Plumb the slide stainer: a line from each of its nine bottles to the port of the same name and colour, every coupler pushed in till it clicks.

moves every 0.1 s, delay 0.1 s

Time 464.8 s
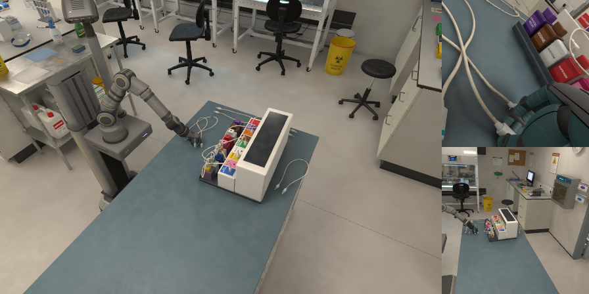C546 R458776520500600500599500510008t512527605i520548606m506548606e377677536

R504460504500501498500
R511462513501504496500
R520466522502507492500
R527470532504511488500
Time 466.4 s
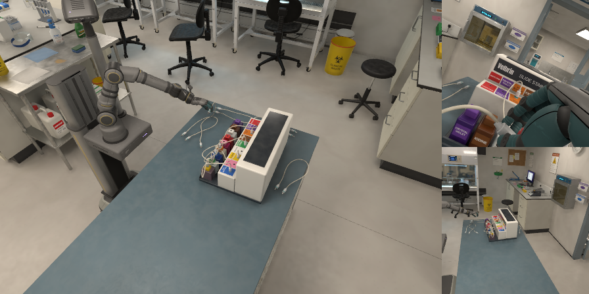C546 R480733546553584511574460446008t513527605i520548606m506548605e365671540

R483472473519535493500
R478477469519535496500
R473482465519534499500
R469486464520534501500
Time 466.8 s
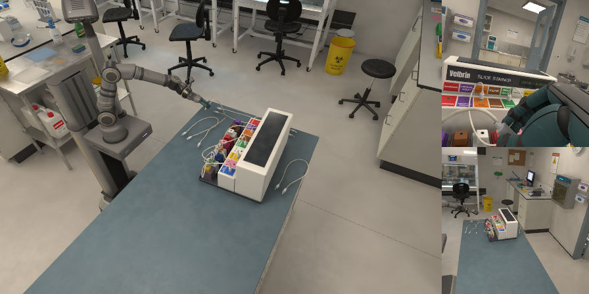C546 R476721539566575504539470413008t513527605i520548606m506548605e362669540

R468487465520531502500
R469485469519528503500
R476477476515521501500
R483468484510514498500
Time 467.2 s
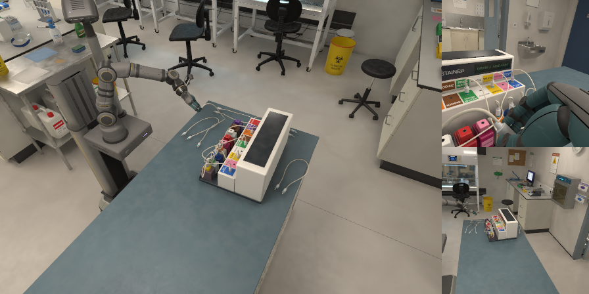C546 R467717529566575498510488401008t513527605i520548606m506548605e357668538

R491458492505507494500
R496451497502503491500
R499447499500501490500
R501445500499500489500
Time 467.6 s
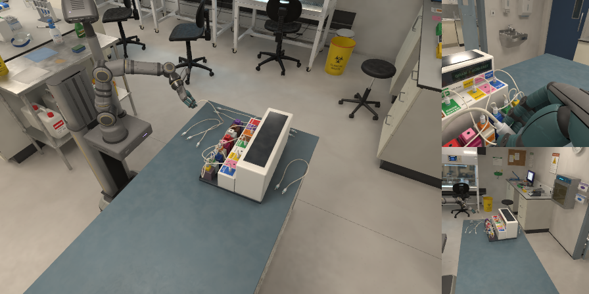C546 R462705524568573496494500400008t513527605i520548606m506548605e353666537

R501445500499500489500
R501445500499500488500
R501446500499500489500
R501446500499500489500
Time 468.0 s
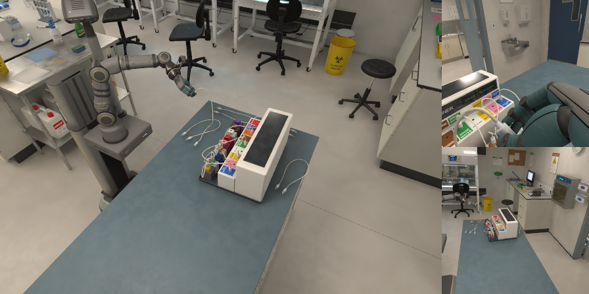C546 R462690525575566495494500400008t513527605i520548606m506548605e350666536

R501446500499500489500
R501445500499500489500
R500446500499500488500
R501446500499500488500
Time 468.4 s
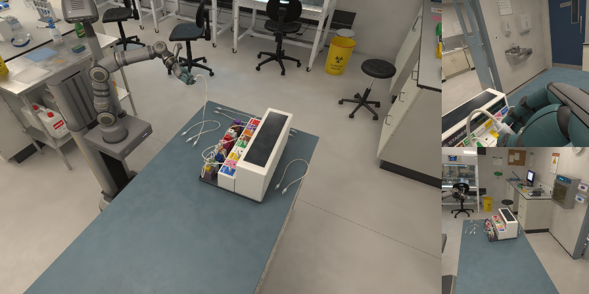C546 R463670525583555494494500400008t513527605i520548606m506548605e350666536

R501446501499500488500
R501446500499500489500
R501447500499500489500
R501452500499500490500
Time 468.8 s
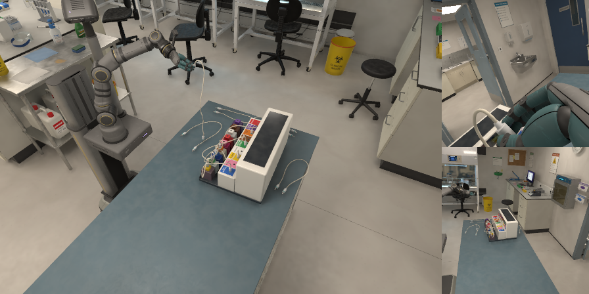C546 R463652526590544494493500400008t513527605i520548606m506548605e353666537

R501461500500500492500
R500472500500500494500
R500484499
hold
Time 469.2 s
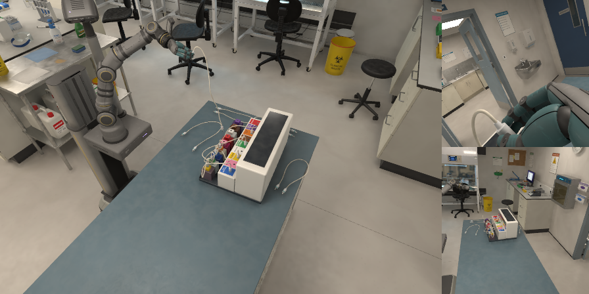C546 R464639526593536494493500400008t513527605i520548606m506548605e358668538

hold
hold
hold
hold
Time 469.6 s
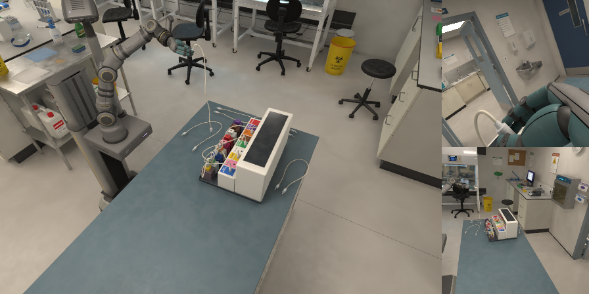C546 R464637526594534494493500400008t513527605i520548606m506548605e358668538

hold
R500500498
hold
hold
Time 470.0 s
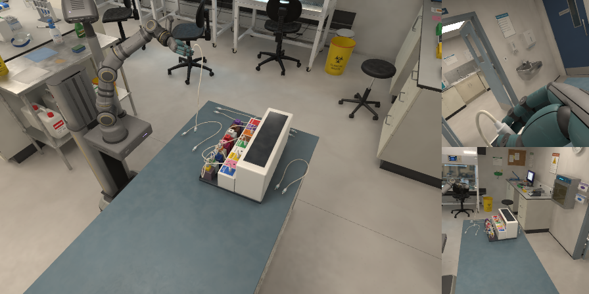C546 R464637526594534494493500400008t513527605i520548606m506548605e358668538

hold
hold
hold
hold
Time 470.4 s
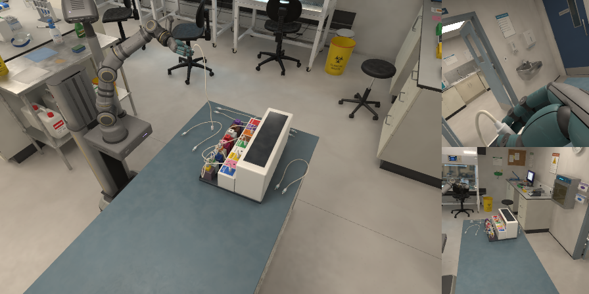C546 R464637526594534494493500400008t513527605i520548606m506548605e358668538

hold
hold
hold
R498500501504502498500
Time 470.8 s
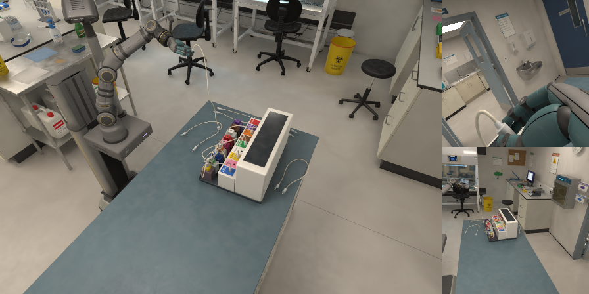C546 R464637526594534494493500400008t513527605i520548606m506548605e358668538

R494501505509506495500
R487503512517511491500
R480505518523515488500
R473506522527519485500
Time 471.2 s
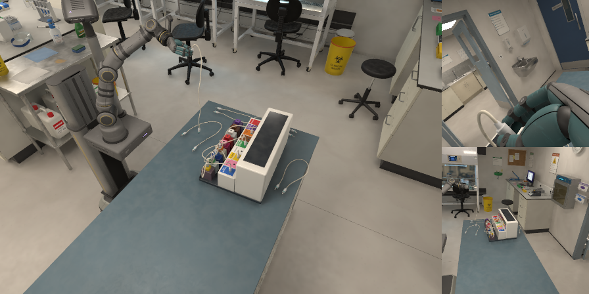C546 R463637527594532492490505401008t513527605i520548606m506548605e358668539

R469507523528521484500
R465507522527523483500
R465506521526523483500
R468505517521520485500t501518494i499492497
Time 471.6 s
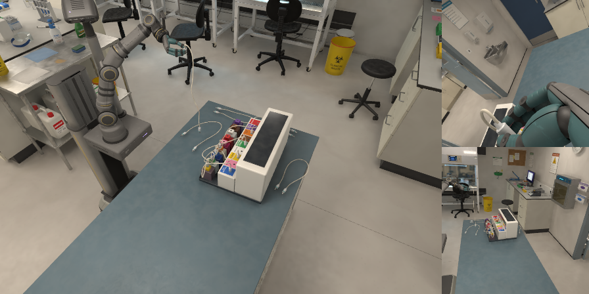C546 R453639534596519478472539412008t513527605i520548606m506548605e358668542

R475504513516516489500
R485502507509510493500
R493501502505505497500
hold
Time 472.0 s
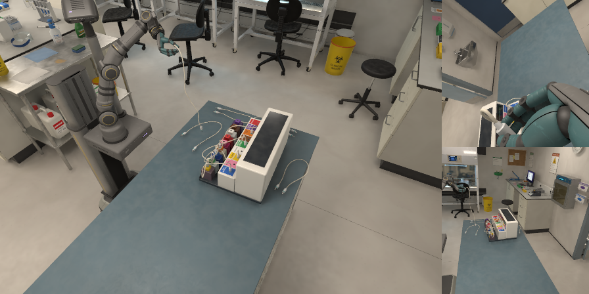C546 R444640539592511463464560428008t513527605i520548606m506548605e358668544

hold
hold
hold
B493500500
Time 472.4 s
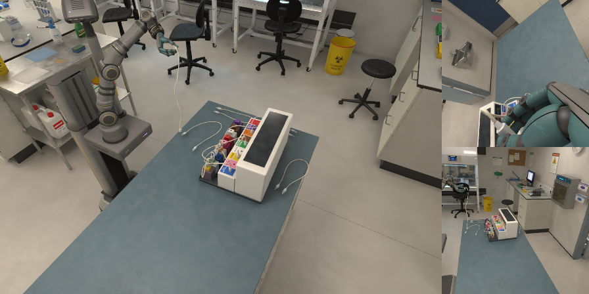C546 R444640539592511462464562430008t513527605i520548605m506548605e358669544

B480500501
B464500501
B450500501
B441501501
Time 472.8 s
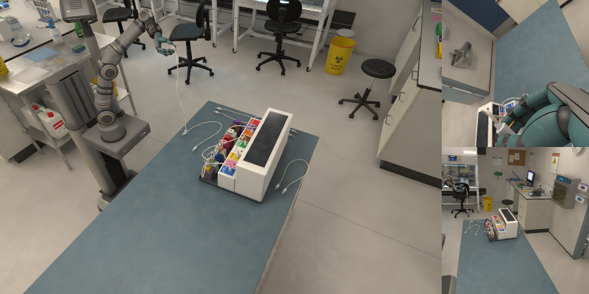C546 R441641541592511462463562430008t513527605i520548605m506548605e352669548

B436501502
B437500502
B443500502
B453500502
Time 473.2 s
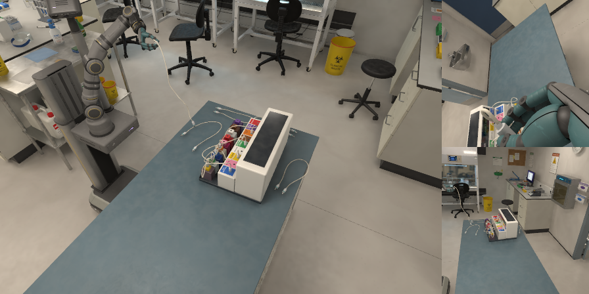C546 R417640555592511463464561430008t513527605i520548605m506548605e331669560

B466500501
B482500500
hold
hold
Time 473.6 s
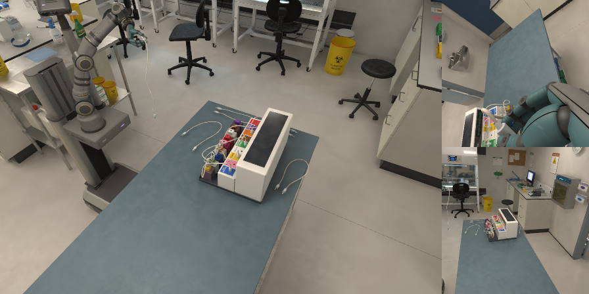C546 R404640563592511463464561430008t513527605i520548605m506548605e318669567

hold
hold
hold
hold
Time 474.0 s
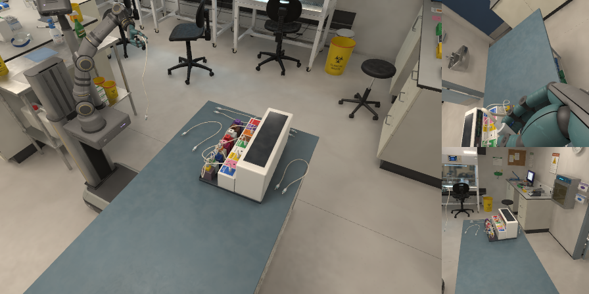C546 R404640562592511463464562430008t513527605i520548605m506548605e318669567

hold
hold
hold
hold
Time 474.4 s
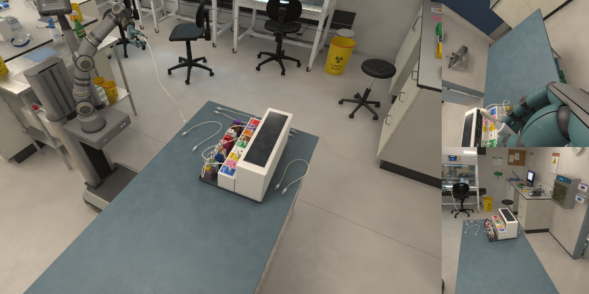C546 R404640562592511463464562430008t513527605i520548605m506548605e318669567

Rt503518494
hold
hold
hold
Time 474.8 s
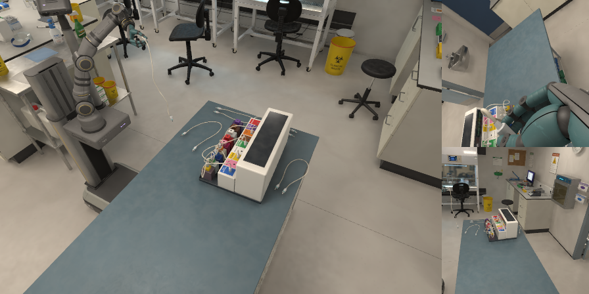C546 R404640562592511463464562430008t513527605i520548606m506548605e318669567

hold
hold
hold
hold
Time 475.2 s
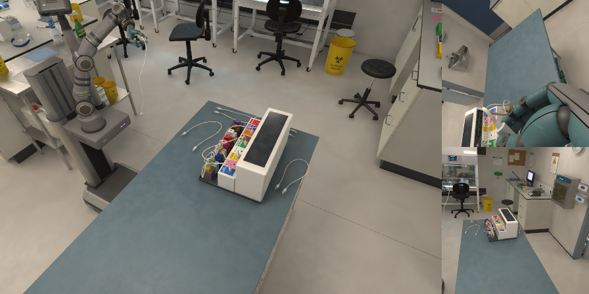C546 R404640562592511463464562430008t513527605i520548606m506548605e318669567

hold
hold
hold
hold
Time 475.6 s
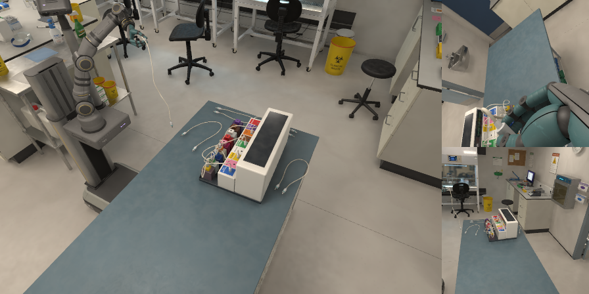C546 R404640562592511463464562430008t513527605i520548606m506548605e318669567

hold
hold
hold
hold
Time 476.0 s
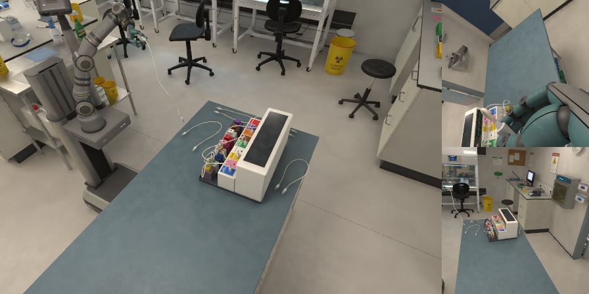C546 R404640562592511463464562430008t513527605i520548606m506548605e318669567

R501505498
R502512498t501518494m498493497
R505527498
R506542498
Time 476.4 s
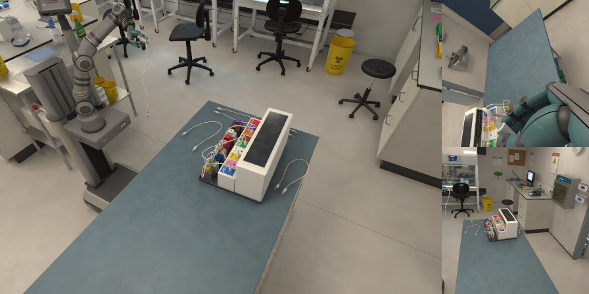C546 R404641562592511463464561430008t513527605i520548606m506548605e317668566

R509557498
R509567497501501501500
R507572492503504504500
R503573487505507509500
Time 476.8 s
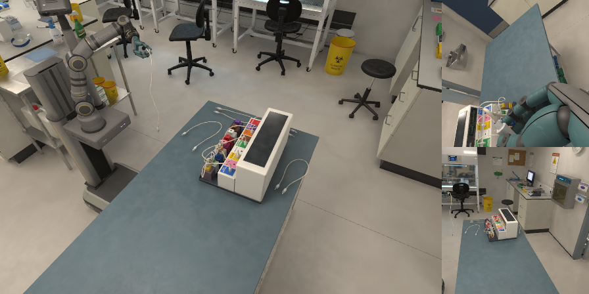C546 R406654562592510463464561429008t513527605i520548606m504548605e311666563

R496570478509512514500
R491567472511517519500
R488562468513520521500
R488557468512520521500
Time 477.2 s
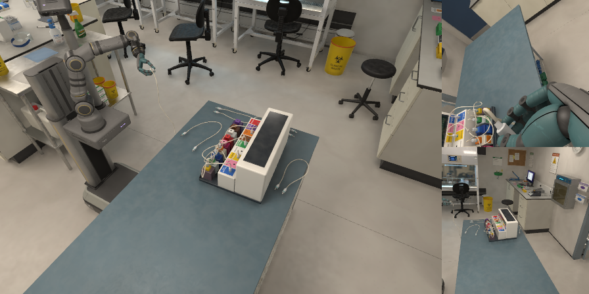C546 R406680557586524454450561439008t512527605i520548606m504548605e311666562

R490546473510516517500
R492533479508512513500
R495519488505507508500
hold
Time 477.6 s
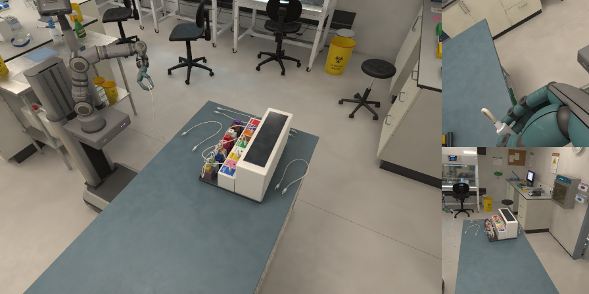C546 R403696548570544444430555456008t512527605i520548606m504548605e316667562

hold
hold
R500499498
hold
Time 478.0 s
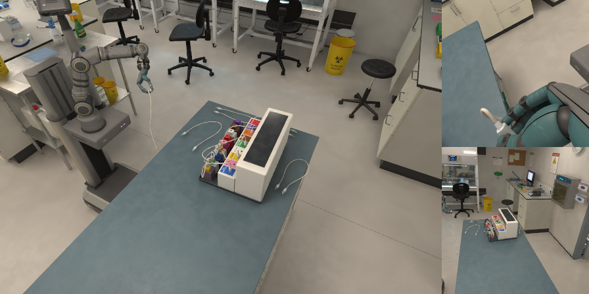C546 R402700546565550442425553461008t512527605i520548606m504548605e317668562

B501500500
B509503500
B524507499
B540511499
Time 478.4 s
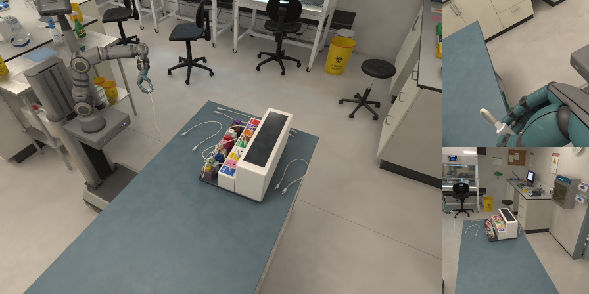C546 R402699546565550442425553461008t512527605i520548606m504548605e318668561

B549513499
B550514499
Ri498491497 B542512498
B526508499
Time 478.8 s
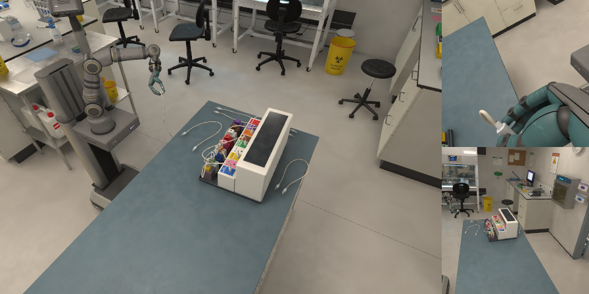C546 R420700541565550442425553461008t512527605i520548606m504548605e336668557

hold
hold
hold
hold
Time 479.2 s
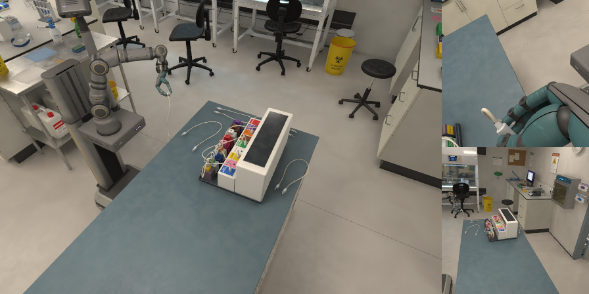C546 R427699540565550442425553461008t512527605i520549606m504548605e342668556

hold
hold
hold
hold
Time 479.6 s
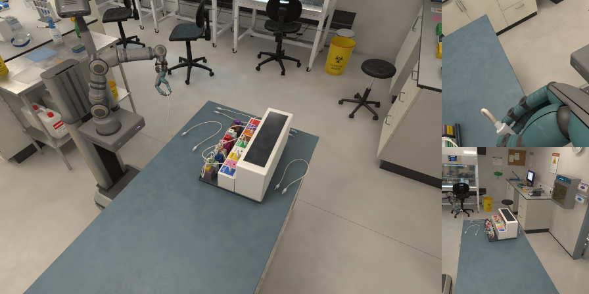C546 R427699540565550442425553461008t512527605i520549606m504548605e342668556

hold
hold
hold
hold
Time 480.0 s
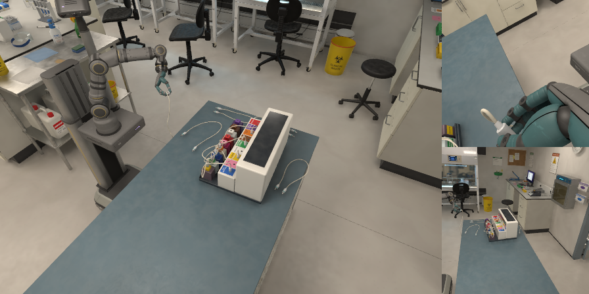C546 R427699540565550442425553461008t512527605i520549606m504548605e342668556

hold
R506505495499499499500
R513511489498498499500
R526523480495497498500
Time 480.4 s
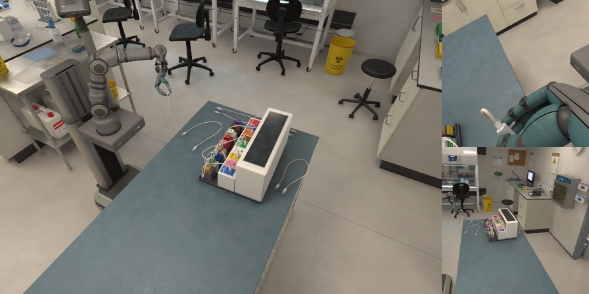C546 R427700540565549442425553461008t512527605i520549606m504548605e342668556

R537532472493496497500t501518494i498490496m501493497
R546541466491494496500
R551545462491493495500
R554548461490493494500
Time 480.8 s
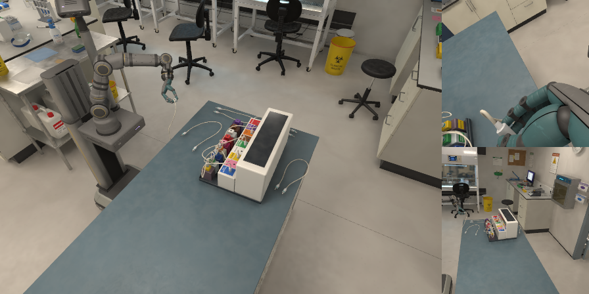C546 R437708533568544442428552455008t512527605i520548606m506548605e349670556

R555548460490493494500
R555548460489493494500
R554546461489492495500
R553540464485489496500
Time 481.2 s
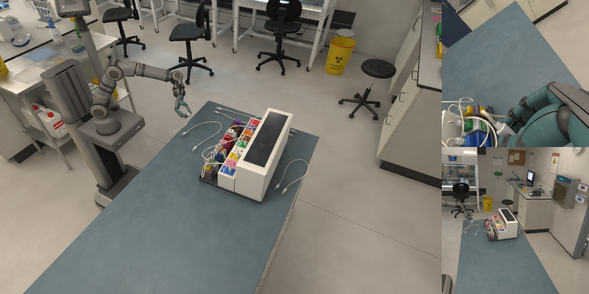C546 R455723520575533442434551444008t512527605i519548605m506548606e362677556

R552532468481486496500
R551522473476482497500
R549514477472480497500
R549508480469478498500
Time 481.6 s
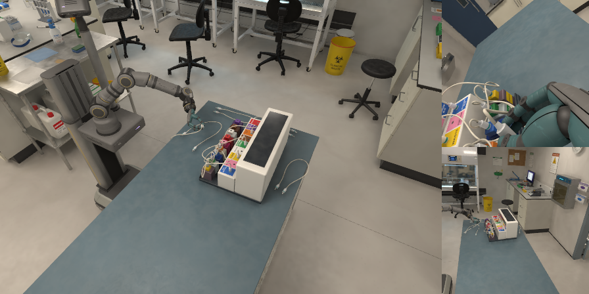C546 R472734510583520448445541428008t512527605i519548605m506548606e375689555

R548506482467478498500t503519493i499491497m499491496e525543505
R546507484469479499500e524546502
R541510486473481499500
R533513490481486499500
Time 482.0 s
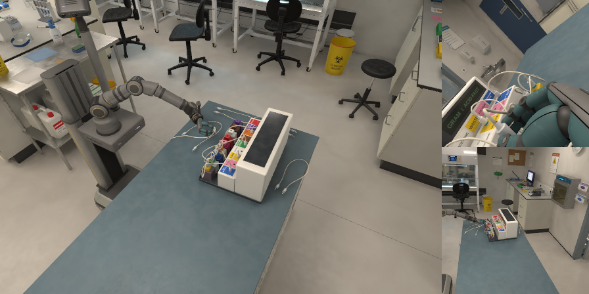C546 R487736504593503464464513408008t512527605i520548606m506548606e383702556

R524516492488491499500
R515516496
R509513497
hold
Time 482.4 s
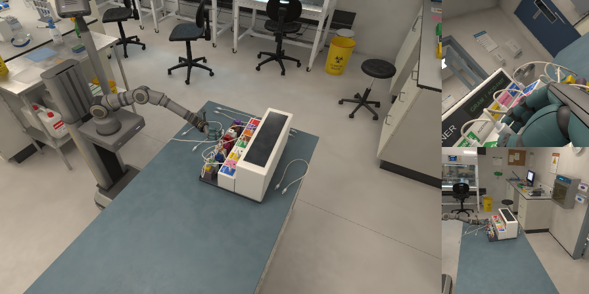C546 R497741502597497476476497403008t512527605i521548606m506548606e388714554

R502503499
hold
hold
hold
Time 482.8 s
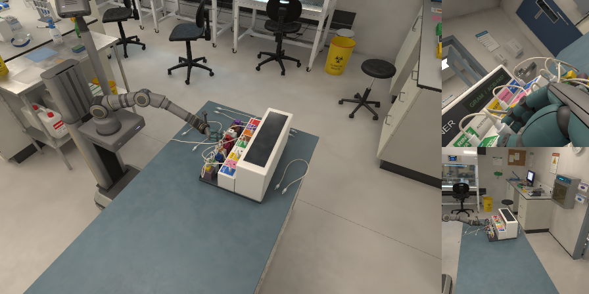C546 R498743502597497476476496403008t512527605i521548606m506548606e389717553

hold
hold
R499499499
hold
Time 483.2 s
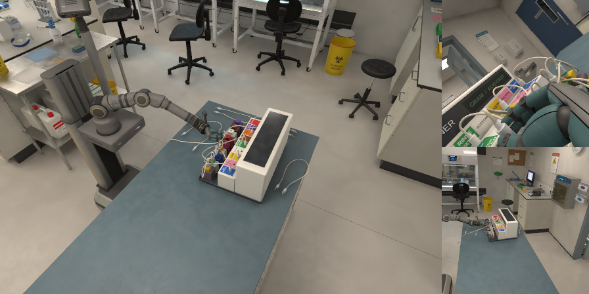C546 R498743502597497476476496403008t512527605i521548606m506548606e389717553

R499499500
R499499500
hold
hold
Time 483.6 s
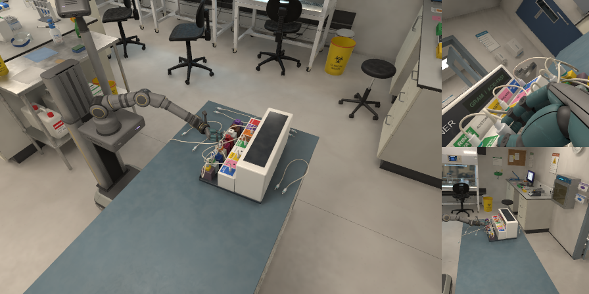C546 R498743502597497476476496403008t512527605i521548606m506548606e389717553

hold
hold
R499501499
R499504499
